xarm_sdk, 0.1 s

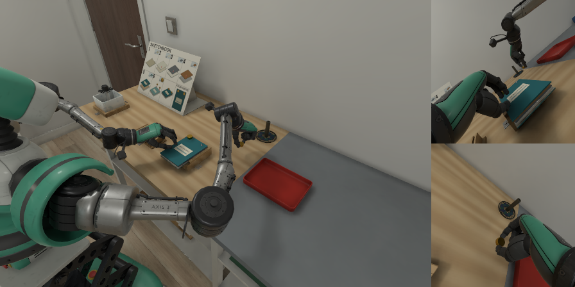R 613 -401 61, 0 -1 -100, 95 -32 1, 7, tips 15 31 124, 16 63 125, 7 44 71, -9 40 63, -21 39 57. L 479 -161 69, 49 -45 -75, -56 51 -66, 12, tips 15 -34 124, 24 -61 125, 6 -60 125, -10 -40 66, -22 -39 60. Base. Camera -67 -630 638, 69 35 -63, 44 -90 -1
right.set_servo_cartesian([613.3, -400.9, 61.2, 179.6, 0.2, 71.1])
right.set_gripper_position(66)
right.move_thumb(14.6, 31.2, 124.2)
right.move_index(15.7, 63.4, 124.9)
right.move_middle(6.5, 44.0, 71.1)
right.move_ring(-9.5, 40.2, 63.0)
right.move_little(-20.7, 38.9, 56.6)
left.set_servo_cartesian([478.6, -161.3, 69.0, -138.7, -0.1, -132.4])
left.set_gripper_position(104)
left.move_thumb(15.2, -34.1, 123.6)
left.move_index(24.2, -61.2, 124.8)
left.move_middle(5.8, -60.5, 125.1)
left.move_ring(-10.2, -40.2, 65.8)
left.move_little(-21.5, -38.8, 59.6)
base.move(0.0, 0.0, 0.0)

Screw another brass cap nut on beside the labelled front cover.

right.set_servo_cartesian([605.8, -382.0, 87.7, 179.7, 0.2, 74.1])
right.set_gripper_position(0)
right.move_thumb(16.1, 45.1, 119.9)
right.move_index(17.4, 50.7, 120.6)
right.move_middle(6.5, 44.0, 68.8)
right.move_ring(-9.5, 40.2, 60.7)
right.move_little(-20.1, 39.9, 54.4)
left.set_servo_cartesian([481.2, -160.7, 58.6, -139.3, 0.0, -132.3])
left.set_gripper_position(323)
left.move_thumb(11.3, -9.3, 126.0)
left.move_middle(5.7, -60.4, 125.0)
left.move_little(-21.3, -38.7, 59.7)
base.move(-0.1, -0.2, 0.0)
